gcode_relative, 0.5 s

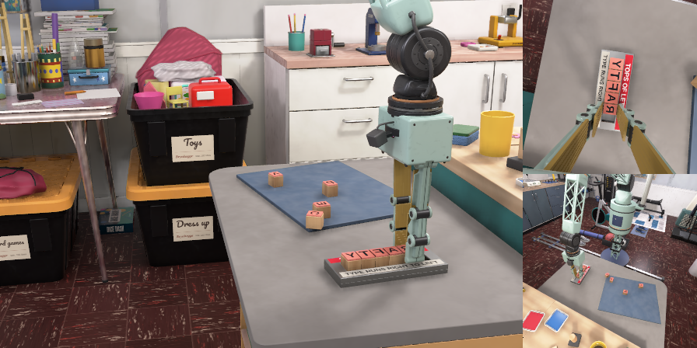R 876 -17 756, 0 0 -100, -12 99 0, 36. Base. Camera 466 -1060 1225, 14 95 -29, 99 -15 -2

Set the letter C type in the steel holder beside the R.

G91 G1 X-0.5 Y0.3 Z11.8 A0.0 B0.1 C0.0 S47.8
